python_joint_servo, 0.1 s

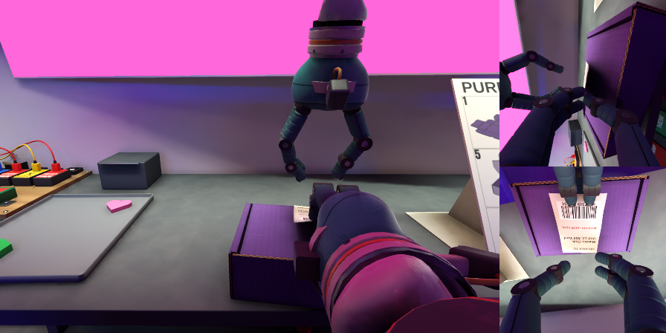R joints 95 46 -73 91 83 -86 -18, 537 -100 141, 17 -2 -99, 13 99 0, 36, tips 0 -27 146, 12 26 147, -12 26 147. L joints 33 1 -58 112 -44 -81 56, 445 -87 106, 95 -13 -29, -28 3 -96, 0, tips 0 8 145, 12 -4 146, -12 -5 146. Torso joints 471. Base. Head 0 17. Camera 201 0 247, 96 0 -30, 0 -100 0
right.servo_j([1.653, 0.805, -1.268, 1.582, 1.445, -1.501, -0.307])
right.gripper.move(0.036)
right.move_thumb(0.000, -0.027, 0.146)
right.move_index(0.012, 0.026, 0.147)
right.move_middle(-0.012, 0.026, 0.147)
left.servo_j([0.581, 0.020, -1.013, 1.950, -0.768, -1.416, 0.975])
left.gripper.move(0.000)
left.move_thumb(0.000, 0.008, 0.145)
left.move_index(0.012, -0.004, 0.146)
left.move_middle(-0.012, -0.005, 0.146)
torso.move(0.471)
base.move(0.000, 0.000, 0.000)
head.move(-0.001, 0.301)

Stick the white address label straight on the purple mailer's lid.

left.servo_j([0.576, -0.011, -1.018, 1.926, -0.812, -1.448, 0.989])
left.move_thumb(0.000, -0.001, 0.141)
left.move_index(0.012, 0.004, 0.142)
left.move_middle(-0.012, 0.002, 0.143)
